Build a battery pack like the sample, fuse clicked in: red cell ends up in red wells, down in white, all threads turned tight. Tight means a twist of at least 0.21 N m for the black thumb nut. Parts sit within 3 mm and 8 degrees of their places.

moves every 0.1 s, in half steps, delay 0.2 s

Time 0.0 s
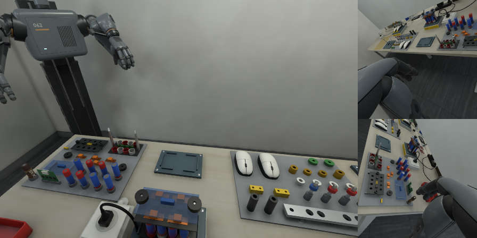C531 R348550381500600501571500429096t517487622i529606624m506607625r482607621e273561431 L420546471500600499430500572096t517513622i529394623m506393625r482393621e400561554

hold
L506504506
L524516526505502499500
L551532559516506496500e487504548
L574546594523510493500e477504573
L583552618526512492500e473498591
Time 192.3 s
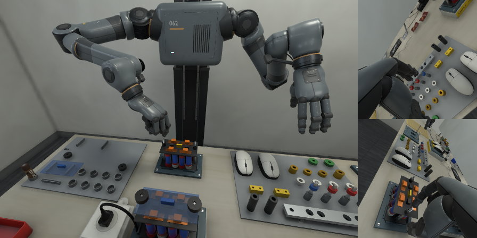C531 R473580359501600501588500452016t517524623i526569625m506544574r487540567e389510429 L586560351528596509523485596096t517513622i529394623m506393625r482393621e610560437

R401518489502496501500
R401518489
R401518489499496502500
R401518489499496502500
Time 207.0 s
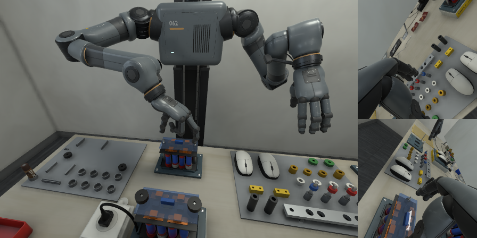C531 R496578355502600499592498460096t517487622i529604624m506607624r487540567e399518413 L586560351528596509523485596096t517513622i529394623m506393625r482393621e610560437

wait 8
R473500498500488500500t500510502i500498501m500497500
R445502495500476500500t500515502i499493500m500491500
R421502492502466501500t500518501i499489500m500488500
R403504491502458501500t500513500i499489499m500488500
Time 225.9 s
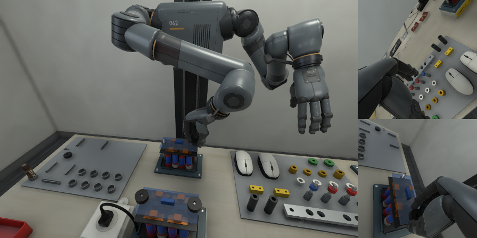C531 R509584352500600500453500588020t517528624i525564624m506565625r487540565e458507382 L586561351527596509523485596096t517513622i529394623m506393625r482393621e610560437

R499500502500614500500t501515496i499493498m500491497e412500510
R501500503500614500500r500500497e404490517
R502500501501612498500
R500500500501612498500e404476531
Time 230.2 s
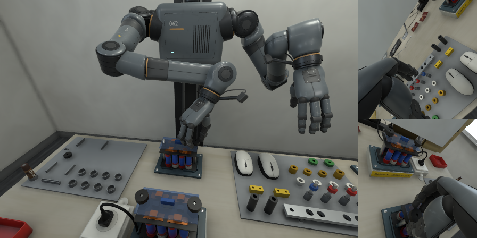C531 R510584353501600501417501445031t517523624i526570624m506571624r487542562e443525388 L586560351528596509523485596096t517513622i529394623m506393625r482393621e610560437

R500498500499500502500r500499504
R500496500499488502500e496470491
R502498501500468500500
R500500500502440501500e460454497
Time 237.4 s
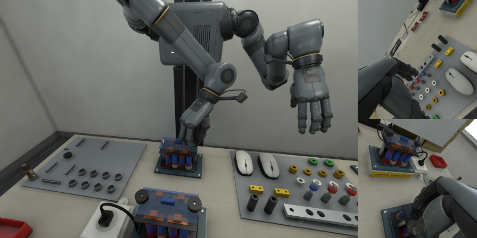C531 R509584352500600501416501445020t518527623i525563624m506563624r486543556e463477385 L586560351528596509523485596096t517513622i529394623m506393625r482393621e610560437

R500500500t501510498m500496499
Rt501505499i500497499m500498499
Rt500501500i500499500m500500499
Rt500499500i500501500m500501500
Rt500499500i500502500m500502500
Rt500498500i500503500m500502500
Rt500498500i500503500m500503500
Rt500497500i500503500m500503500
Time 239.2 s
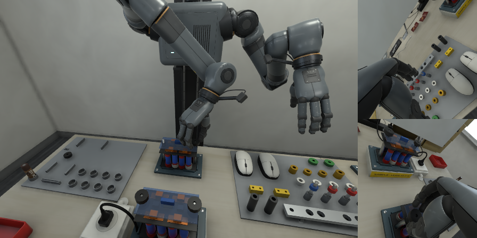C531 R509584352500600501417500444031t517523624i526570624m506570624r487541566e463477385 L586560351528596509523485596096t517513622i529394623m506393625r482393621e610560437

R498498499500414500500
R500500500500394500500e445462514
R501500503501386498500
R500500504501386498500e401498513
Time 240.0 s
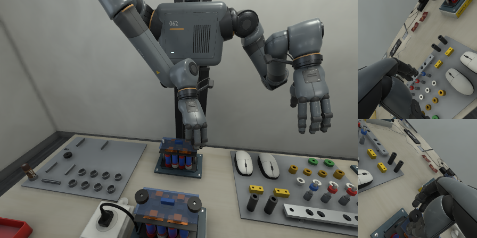C531 R510584353499600501539502408031t517523624i526570624m506571624r487541566e436471390 L586560351527596509523485596096t517513622i529394623m506393625r482393621e610560437

R497502501503386499500
R496500500503388499500e480546495
R497500498503388499500
R497500498503386499500
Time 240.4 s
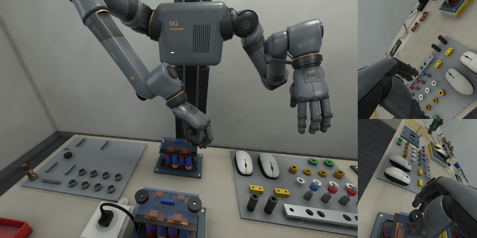C531 R510584354499600501595502470031t517523624i526570624m506571624r487541566e428478390 L586560351527596509523485596096t517513622i529394623m506393625r482393621e610560437

R499498497503386499500
R499500497502388501500
R501500498502388501500
R501498498503386499500e598530480
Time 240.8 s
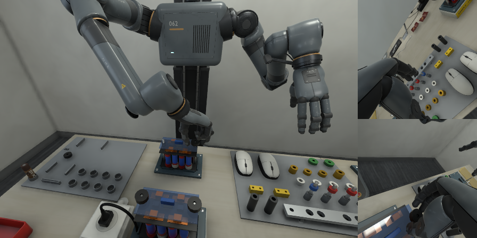C531 R508584354499600501585500552031t517523624i526570624m506571624r487541566e439488385 L586560351528596509523485596096t517513622i529394623m506393625r482393621e610560437

R503498499502386501500
R504498498500386500500
R504498498500386500500e577530500
R504498498501386503500
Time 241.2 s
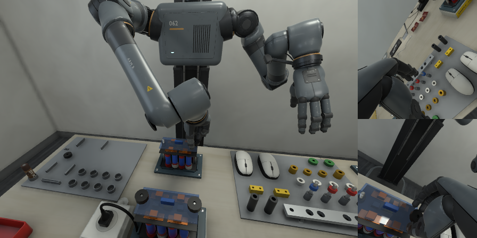C531 R508584353499600501516499599031t517523624i526570624m506571624r487541566e459494382 L586560351528596509523485596096t517513622i529394623m506393625r482393621e610560437

R503500499501386503500
R503498499499390502500
R503498499500400500500
R503500499502424501500e516478505
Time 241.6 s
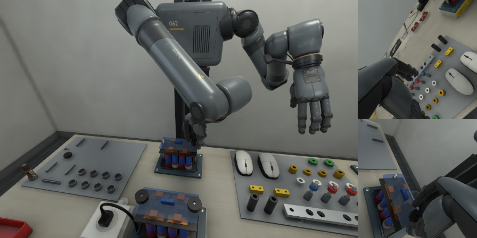C531 R508584353499600501436499577031t517523624i526570624m506571624r487541566e472492383 L586560351528596509523485596096t517513622i529394623m506393625r482393621e610560437

R503500499499462502500
hold
R500500500
hold
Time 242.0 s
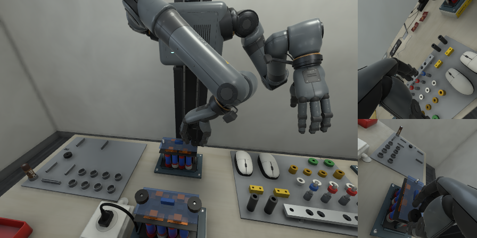C531 R508584352499600501409498541031t517523624i526570624m506571624r487541566e474489384 L586560351528596509523485596096t517513622i529394623m506393625r482393621e610560437

R500500500501502498500t500506500i500496500m500495500
hold
R500500500503500499500
Rt500499500i500496500m500495500
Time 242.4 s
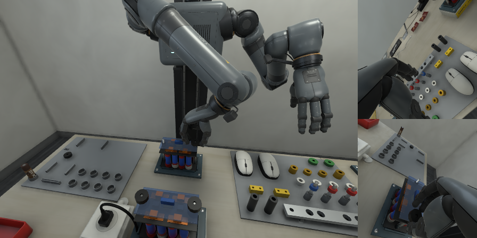C531 R508584352499600501409499541027t517525624i525569624m506568624r487541566e473489384 L586560351528596509523485596096t517513622i529394623m506393625r482393621e610560437

Ri500496500m500495500
Ri500496500m500501500
R500500500500510500500t500504499i500501500m500499499
R500500500500530500500t501511498i500499500m500497499r500500499
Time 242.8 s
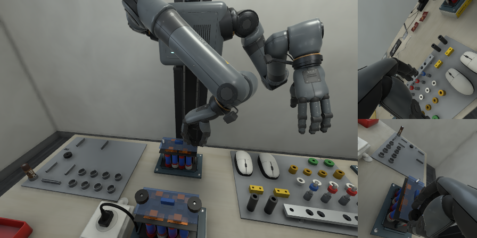C531 R508584352499600502409498541023t517525624i525564625m506564625r487541566e473489384 L586560351528596509523485596096t517513622i529394623m506393625r482393621e610560437

R500502500500558500500t501514497i500496499m500494498r500500497
R499502502500588500500
R498500503500606500500t501512497i500494498m500493498r500500497
R498502503500612500500t502514496i499493498m500493497r500500497
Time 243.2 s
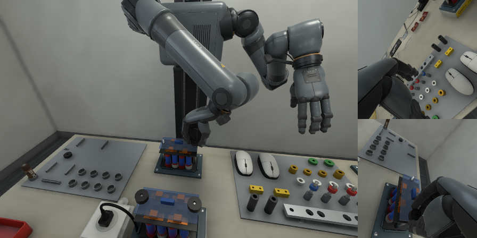C531 R509584352499600502427498568020t517528624i525565625m506565625r487541565e470495383 L586560351527596509523485596096t517513622i529394623m506393625r482393621e610560437

R497502501500614500500t502515496m500492497
R499500502500614500500r500500497
R499500502500614500500r500500497e402490504
R499502502500614500500
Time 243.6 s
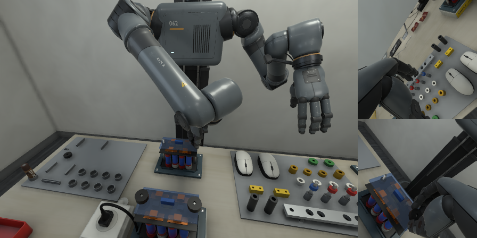C531 R509584353499600502502498600020t516528623i525564624m506564624r487541561e455500382 L586560351527596509523485596096t517513622i529394623m506393625r482393621e610560437

R499502502501614498500r500501497
R500500500499614497500e401468529
R500500500498614499500
R500502500499614502500r500501499
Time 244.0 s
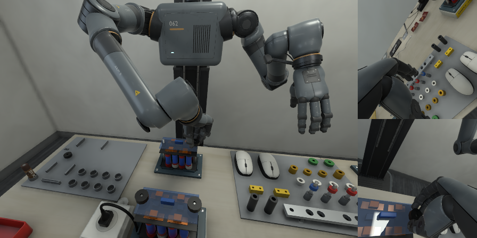C531 R509584353499600503577499564020t516528623i525564624m506564624r487541558e433495386 L586560351527596509523485596096t517513622i529394623m506393625r482393621e610559437

R502500501500614500500
R503500502498614499500
R506500501498614499500
R506500501500614500500
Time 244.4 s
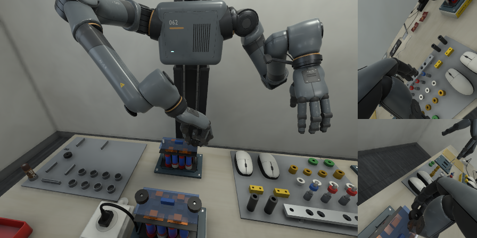C531 R509584353499600503598501482020t517528623i525564624m506564624r486542557e425482391 L586560351528596509523485596096t517513622i529394623m506393625r482393621e610559437

R503500499499614502500
R501500498498614503500
R498500499498610503500
R497500498498602503500
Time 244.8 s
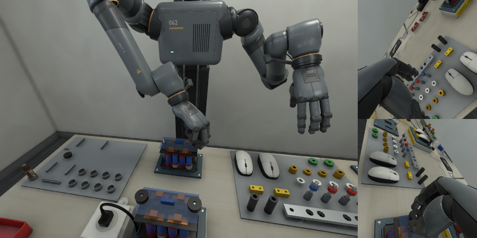C531 R509585353501600504550503414020t516527624i525563624m506564624r486542556e451461391 L585560351528596509523485596096t517513622i529394623m506393625r482393621e610559437

R499500495498598503500e576502509
R499500495498602503500e510546480
R496500500501608503500e490568466
R496500500502604504500
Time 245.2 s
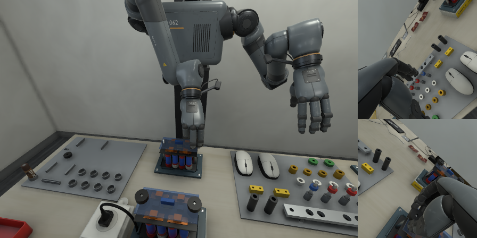C531 R509584352501600501474502403020t516527624i525563624m506564624r486542556e466462391 L586561352528596509523485596096t517513622i529394623m506393625r482393621e610560437

R497502501502590504500
R500502504501554503500
hold
R498500499t502514496i500495498m500495498
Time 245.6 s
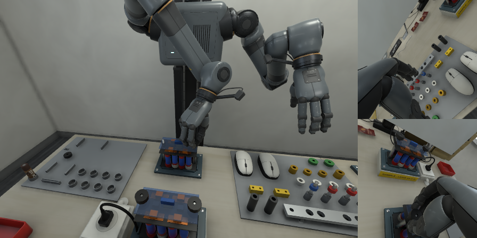C531 R509585352500600502418501443020t517527624i525563624m506563624r486542556e469472387 L586560351527596509522485596096t517513622i529394623m506393625r482393621e610560437

Rt502511498i500496499m500496499
Rt502513497
Rt501508498i500497499m500497499
Rt500501500i500499500m500499500
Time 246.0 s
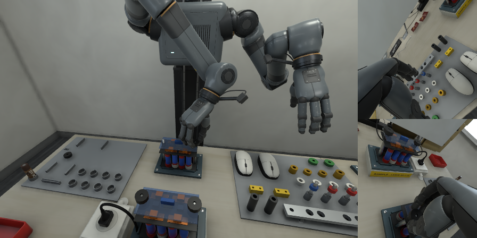C531 R509585352500600502416501446020t517527624i525564624m506563624r486543556e469472387 L586560351528596509523485596096t517513622i529394623m506393625r482393621e610560437

Rt500499500i500501500m500501500
Rt500499500i500502500m500502500
Rt500499500i500503500m500503500
Rt500498500i500503500m500503500
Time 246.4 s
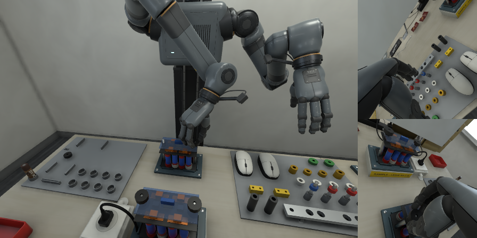C531 R509584352500600502416501446024t517524624i525565624m506565625r486542556e469472387 L586560351528596509523485596096t517513622i529394623m506393625r482393621e610560437

Rt500496500i500504500m500504500
Rt500496499
Rt500499500r500499502
Rt500501500i500501500m500502500r500499505
Ri500501500r500499505
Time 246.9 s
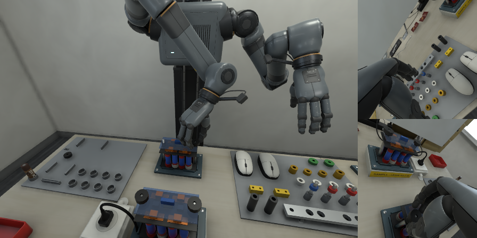C531 R509585352500600502416501446032t517521624i526569624m506569625r486542556e469472387 L586560351528596509523485596096t517513622i529394623m506393625r482393621e610560437

Rr500499506
Rt500501500r500499505
R502498501r500499504
R502498501500490500500r500500503
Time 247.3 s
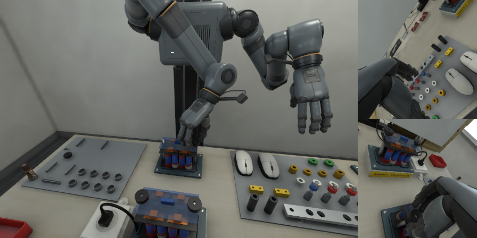C531 R509585352500600502416501446032t517522624i526570624m506570625r487541563e469472387 L586560351528596509523485596096t517513622i529394623m506393625r482393621e610560437

R502500501500470500500
R500500500500444500500r500500501e485470510
R500498500500414500500
R499500502500394500500e406496497
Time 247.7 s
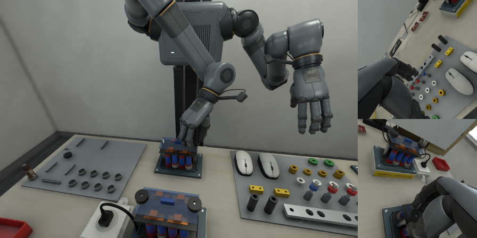C531 R509585352500600502426501433031t517523624i526570624m506571625r487541567e467469388 L586560351527596509523485596096t517513622i529394623m506393625r482393621e610560437

R498500503501388498500e379514495
R497502501499386497500e402498508
R499500502499386497500
R502500504501386498500e414512516
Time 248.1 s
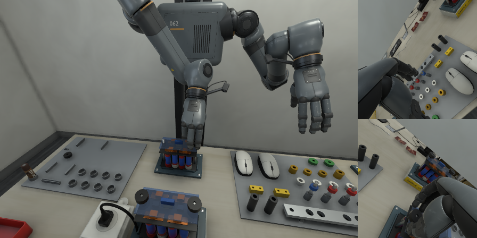C531 R509584352499600502495502400031t517523624i526570624m506571625r487540567e448468388 L586560351527596509523485596096t517513622i529394623m506393625r482393621e610560437

R501500503501386498500
R495502501500386500500
R494502499500386500500
R495500497503386499500
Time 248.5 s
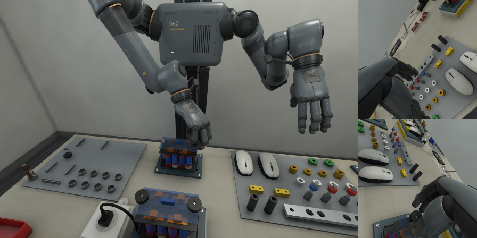C531 R510584354499600501573502432031t517523624i526570624m506571625r487540567e431473391 L586560351527596509523485596096t517513622i529394623m506393625r482393621e610560437

R497500498503386499500
R499500497501386498500
R499498497501386498500
R499498497503386499500
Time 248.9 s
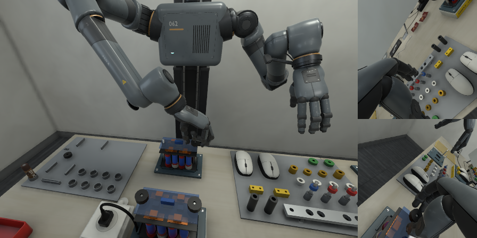C531 R509585354499600501599501512031t517523624i526570624m506571625r487540567e430485388 L586560351528596509523485596096t517513622i529394623m506393625r482393621e610560437

R500498496503388499500
R502498497500388500500
R504498498500386500500
R503498499502386501500
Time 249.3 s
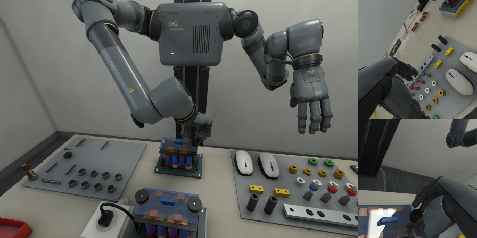C531 R508584353500600501556499583031t517523624i526570624m506571625r487540567e448493382 L586560351528596509523485596096t517513622i529394623m506393625r482393621e610560437

R503498499502386501500
R504498498500386500500
R504500498500388500500
R504500498499392502500
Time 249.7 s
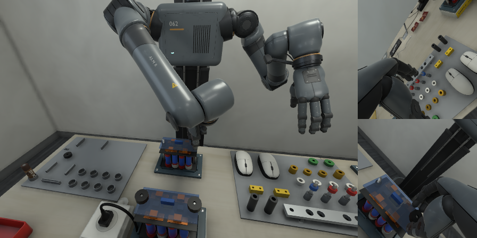C531 R508584353500600502473498596031t517523624i526570624m506571625r487540567e467496382 L586560351528596509523485596096t517513622i529394623m506393625r482393621e610560437

R504500500499400502500
R504498500500422500500e517470506
R503498499500462500500
hold
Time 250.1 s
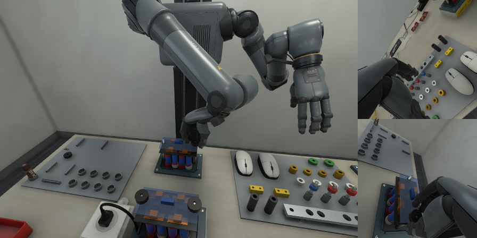C531 R508584353499600502413498550031t517523624i526570624m506571625r487540567e474489384 L586560351528596509523485596096t517513622i529394623m506393625r482393621e610560437

R500500500500500500500
hold
Rt500506500i500496500m500495500
hold
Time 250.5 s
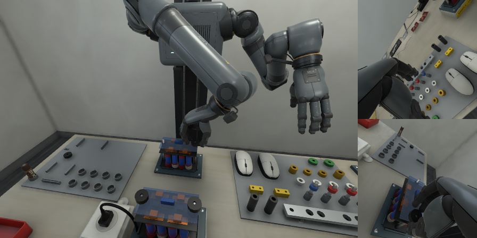C531 R508584352499600502409498541031t517523624i526570624m506571625r487540567e474489384 L586560351528596509523485596096t517513622i529394623m506393625r482393621e610560437

Rt500506500i500496500m500495500
Rt500500499i500496500m500495500
Ri500496500m500495500
Ri500496500m500500499
